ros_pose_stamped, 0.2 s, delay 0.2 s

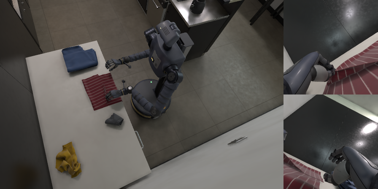R 478 -204 853, 90 26 -35, 37 0 93, 44, tips 15 17 124, 21 77 125, 4 76 125, -13 77 122, -28 79 109. L 586 59 829, 75 -7 -66, -66 0 -75, 0, tips 16 -44 124, 22 -51 126, 5 -50 126, -13 -47 122, -28 -49 110. Base. Camera 682 687 2252, -26 -34 -90, -91 39 11
right_pose: {position: {x: 0.4780, y: -0.2043, z: 0.8528}, orientation: {x: 0.526, y: 0.633, z: 0.472, w: 0.317}}
right_gripper: {position: 0.0445}
right_thumb: {thumb_x: 0.0146, thumb_y: 0.0171, thumb_z: 0.1241}
right_index: {index_x: 0.0209, index_y: 0.0768, index_z: 0.1253}
right_middle: {middle_x: 0.0037, middle_y: 0.0764, middle_z: 0.1254}
right_ring: {ring_x: -0.0126, ring_y: 0.0771, ring_z: 0.1217}
right_little: {little_x: -0.0279, little_y: 0.0789, little_z: 0.1093}
left_pose: {position: {x: 0.5863, y: 0.0591, z: 0.8294}, orientation: {x: -0.636, y: 0.653, z: -0.313, w: 0.267}}
left_gripper: {position: 0.0000}
left_thumb: {thumb_x: 0.0156, thumb_y: -0.0443, thumb_z: 0.1240}
left_index: {index_x: 0.0216, index_y: -0.0513, index_z: 0.1259}
left_middle: {middle_x: 0.0054, middle_y: -0.0503, middle_z: 0.1256}
left_ring: {ring_x: -0.0127, ring_y: -0.0468, ring_z: 0.1218}
left_little: {little_x: -0.0278, little_y: -0.0491, little_z: 0.1097}
base: {forward: 0.0000, left: 0.0000, turn_left: 0.000}

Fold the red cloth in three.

right_gripper: {position: 0.0447}
right_thumb: {thumb_x: 0.0148, thumb_y: 0.0177, thumb_z: 0.1241}
right_index: {index_x: 0.0209, index_y: 0.0764, index_z: 0.1253}
right_middle: {middle_x: 0.0037, middle_y: 0.0765, middle_z: 0.1254}
right_ring: {ring_x: -0.0126, ring_y: 0.0768, ring_z: 0.1217}
right_little: {little_x: -0.0278, little_y: 0.0791, little_z: 0.1093}
left_pose: {position: {x: 0.5903, y: 0.0630, z: 0.8407}, orientation: {x: -0.645, y: 0.660, z: -0.294, w: 0.249}}
left_gripper: {position: 0.0003}
left_thumb: {thumb_x: 0.0213, thumb_y: -0.0852, thumb_z: 0.0975}
left_index: {index_x: 0.0182, index_y: -0.0253, index_z: 0.1121}
left_middle: {middle_x: 0.0049, middle_y: -0.0365, middle_z: 0.1180}
left_ring: {ring_x: -0.0127, ring_y: -0.0474, ring_z: 0.1217}
left_little: {little_x: -0.0278, little_y: -0.0494, little_z: 0.1097}
